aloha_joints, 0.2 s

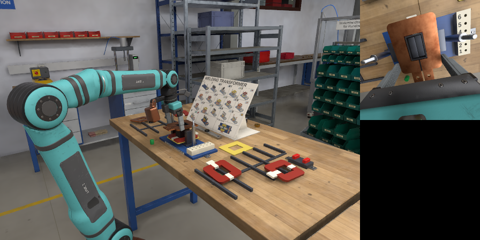R joints -4 -20 116 -4 75 -159, 486 13 105, 16 -5 -99, -30 -96 0, 104. Base. Camera -354 -732 495, 72 62 -31, 64 -77 -3
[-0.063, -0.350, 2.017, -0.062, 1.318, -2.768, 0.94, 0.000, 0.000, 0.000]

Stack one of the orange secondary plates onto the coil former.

[-0.064, -0.352, 2.032, -0.065, 1.299, -2.766, 0.85, 0.000, 0.000, 0.000]
